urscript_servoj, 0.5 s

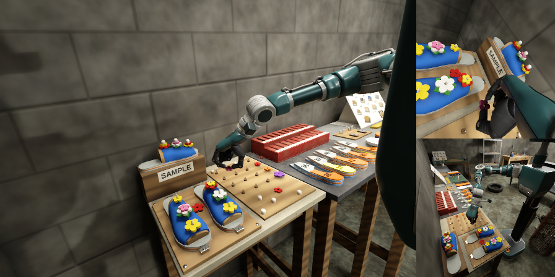R joints 85 37 -101 104 64 -44 31, 545 6 110, 1 0 -100, 70 72 0, 10, tips 18 28 106, 18 64 108, 6 44 65, -10 41 58, -22 41 53. Torso joints 723. Base. Camera 39 289 419, 87 -38 -32, -42 -90 -10
servoj([1.4904, 0.6544, -1.7617, 1.8122, 1.1111, -0.7711, 0.5472])
rq_move(228)
set_thumb([0.018, 0.028, 0.106])
set_index([0.018, 0.064, 0.108])
set_middle([0.006, 0.044, 0.065])
set_ring([-0.010, 0.041, 0.058])
set_little([-0.022, 0.041, 0.053])
set_torso([0.723])
set_base([0.000, 0.000, 0.0000])

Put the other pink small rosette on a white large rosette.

servoj([1.4813, 0.5303, -1.7793, 1.8870, 1.0953, -0.7746, 0.5240])
rq_move(255)
set_thumb([0.018, 0.030, 0.105])
set_index([0.019, 0.059, 0.106])
set_middle([0.006, 0.044, 0.066])
set_ring([-0.010, 0.042, 0.058])
set_little([-0.021, 0.040, 0.053])
set_torso([0.724])
